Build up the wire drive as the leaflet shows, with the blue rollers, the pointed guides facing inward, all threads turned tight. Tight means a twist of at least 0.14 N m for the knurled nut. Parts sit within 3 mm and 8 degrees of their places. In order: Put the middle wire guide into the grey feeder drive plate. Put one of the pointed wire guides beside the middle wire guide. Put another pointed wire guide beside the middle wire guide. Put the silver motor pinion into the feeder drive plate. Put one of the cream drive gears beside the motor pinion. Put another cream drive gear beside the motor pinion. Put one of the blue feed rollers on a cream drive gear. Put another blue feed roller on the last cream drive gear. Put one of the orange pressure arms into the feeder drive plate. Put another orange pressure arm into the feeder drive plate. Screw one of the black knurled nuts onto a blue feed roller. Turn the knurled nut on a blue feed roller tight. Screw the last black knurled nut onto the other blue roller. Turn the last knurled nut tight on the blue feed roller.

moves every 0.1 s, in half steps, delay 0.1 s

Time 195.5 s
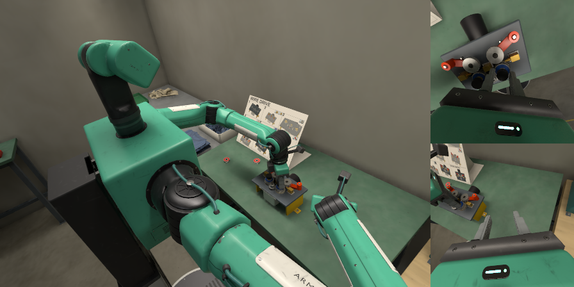C534 R564659381531567567590501457050e534594256 L534682429500600499513499401033e473621500

L497500500501388501500
L497498500501392501500
L497498500500414500500
L496500502500442500500
L496498502500470500500
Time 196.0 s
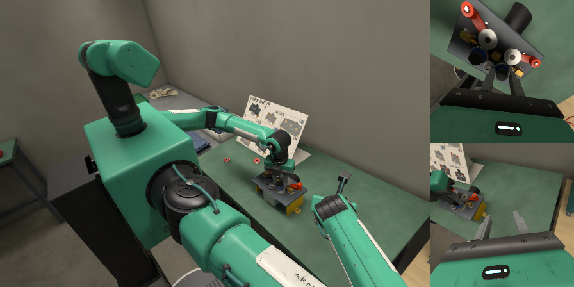C534 R564659381531567567590501457050e534594256 L534682429500600500588500453033e471628498

L497498500
hold
L497498500500502500481
hold
hold
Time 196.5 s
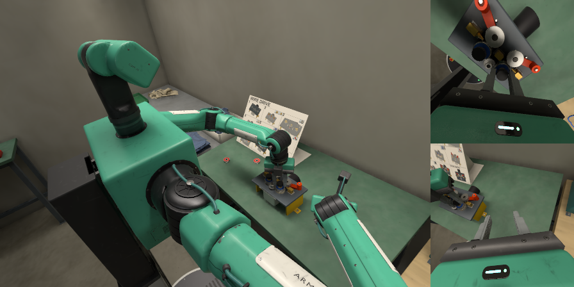C534 R564659381531567567590501457050e534594256 L534682429500600500594500465025e471629498

hold
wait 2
L497498500500528500500
L497498500500560500500
L497498500500586500500
L497498500499602499500
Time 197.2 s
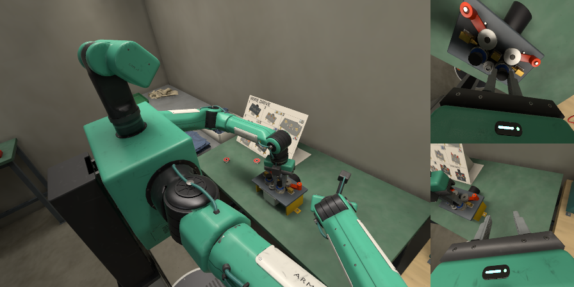C534 R564659381531567567590501457050e534594256 L534682429499600500580500440024e471627498

L497498500499610499500
L497498500500612497500
L497498500500610497500
L497498500499610499500
L497498500499612499500
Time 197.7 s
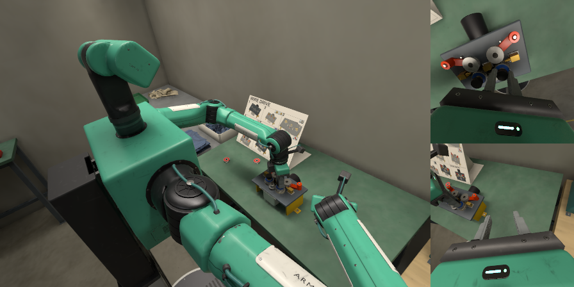C534 R564659381531567567590501457050e534594256 L534682429499600500494500400024e473620500

L497498500499612499500
L497498500499612499500
L497498500499610499500
L497498500499610499500
L497498500499610499500
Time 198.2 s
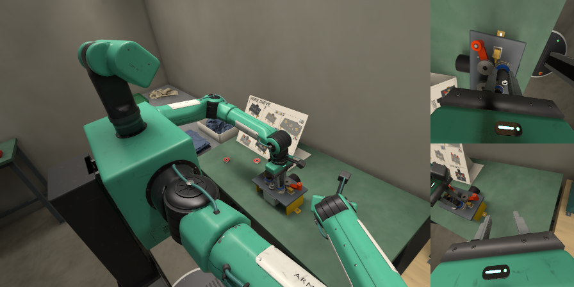C534 R564659381531567567590501457050e534594256 L534682429499600500418499443024e475614500

L497498500499612499500
L497498500499612499500
L497498500499610499500
L497498500499610499500
L499498501499612499500
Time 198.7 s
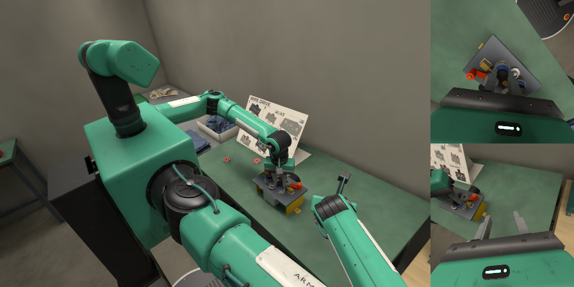C534 R564659381531567567590501457050e534594256 L534683429499600500412499547024e476609500

L499498501499612499500
L499498501499612499500
L499498501500612497500
L499498501500612497500
L497498500499608499500
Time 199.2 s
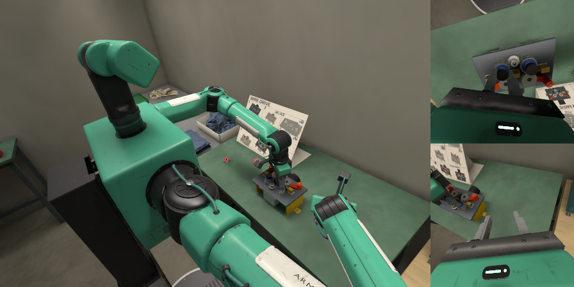C534 R564659381531567567590501457050e534594256 L534683429500600500492500600024e477605500

L497498500500586500500
L497498500500560500500
L497498500500534500500
hold
hold
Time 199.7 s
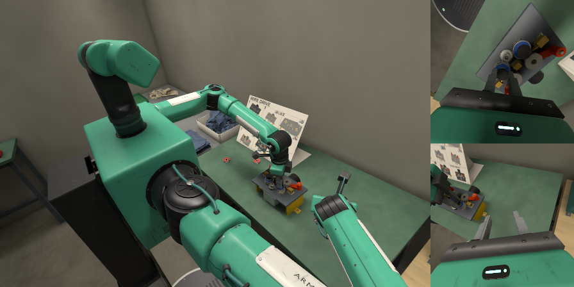C534 R564659381531567567590501457050e534594256 L534683429499600500546501589024e478603500

hold
L496498502499516499500
L496498502499528499500
L497498500500522500500
hold
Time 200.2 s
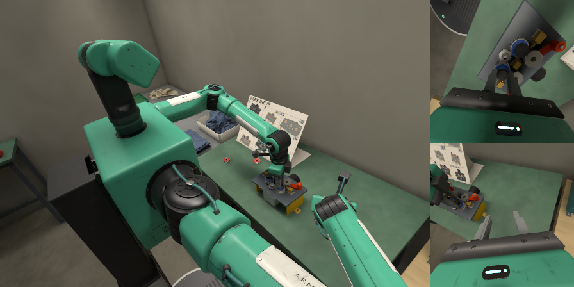C534 R564659381531567567590501457050e534594256 L534683429500600499554501584024e478603500

hold
L497498500500506500510
L497498500499506499509
hold
L497498500500500500500
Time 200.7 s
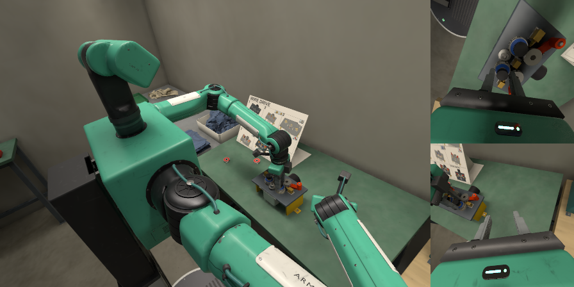C534 R564659381531567567590501457050e534594256 L534683429500600499558501582033e478603500

L497494500
L497482500
L495464503500500497517
L482446511492496491500
L466436518483490483500
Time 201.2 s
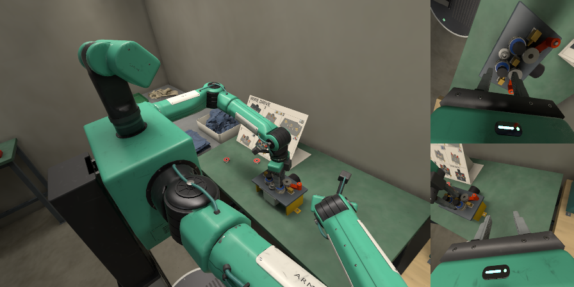C534 R565659381531567567590501457050e534594256 L534678429501600499558500582050e478601501

L453444525477486477500
L451456528477486474500
L451466528479484473500
L453470525477484472500
L452472524477484472500
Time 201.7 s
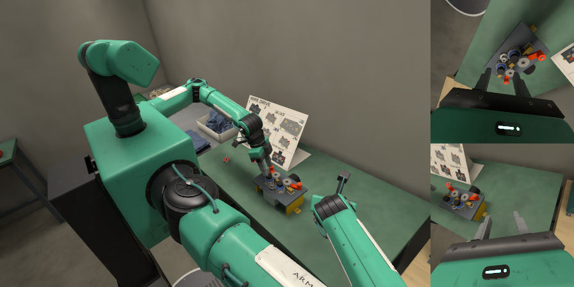C534 R564659381531567567590501457050e534594256 L524666435521596484548504587050e458598519

L449474527480484471500
L449472527480482471500
L450474525481482470500
L453474525483484471500
L456476525484484473500
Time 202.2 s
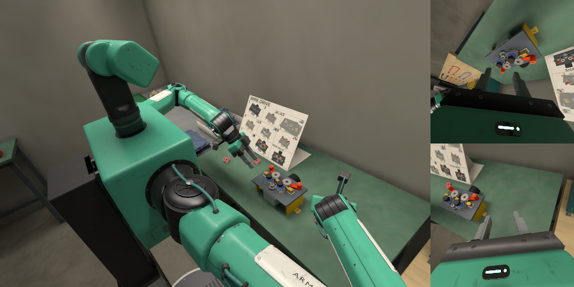C534 R564659381531567567590501457050e534594256 L510659442551581472535510593050e430604532

L464482519489488479500
L477488511492492485500
L490492505497496492500
hold
hold
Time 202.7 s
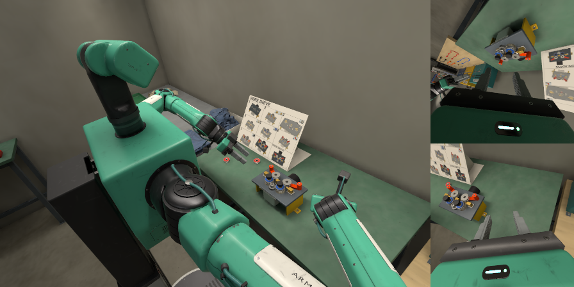C534 R564659381531567567590501457050e534594256 L504655446565571471529513595050e411609535

hold
hold
hold
L496500499
hold
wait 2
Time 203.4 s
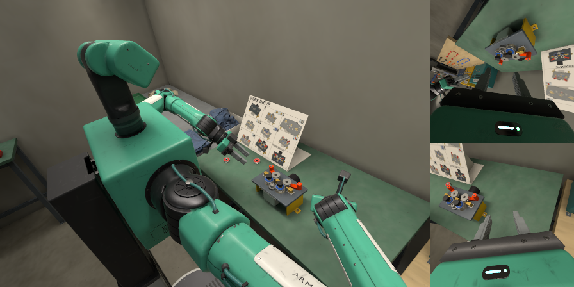C534 R564659381531567567590501457050e534594256 L504655446564571471529513595050e411609535

hold
hold
hold
hold
hold
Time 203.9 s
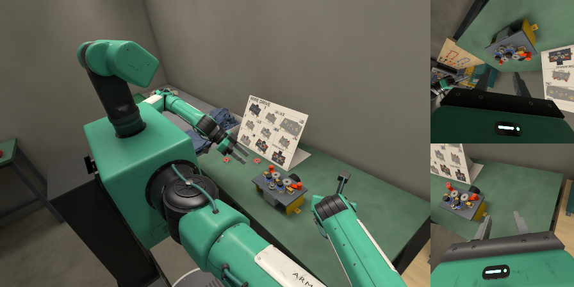C534 R564659381531567567590501457050e534594256 L504655446564571471529513595050e412609535

done
